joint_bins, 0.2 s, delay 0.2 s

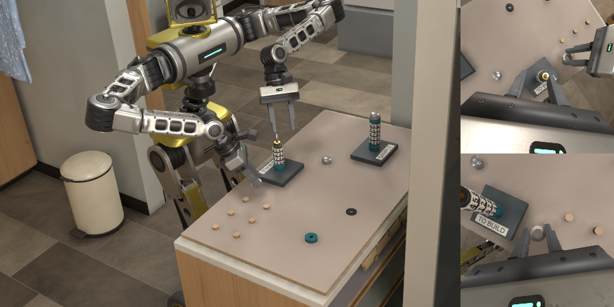R joints 106 61 -122 122 -103 42 19, 434 -178 62, 35 36 -86, 71 -70 0, 31. L joints 106 22 -99 114 -104 63 59, 424 -41 161, 39 -33 -86, -64 -77 0, 42. Torso joints 432. Base. Camera 1522 -1226 1080, -64 56 -52, 71 70 -10

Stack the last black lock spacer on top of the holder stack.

138 121 137 128 148 137 117 0 119 123 123 101 118 110 118 97 127 128 128 128
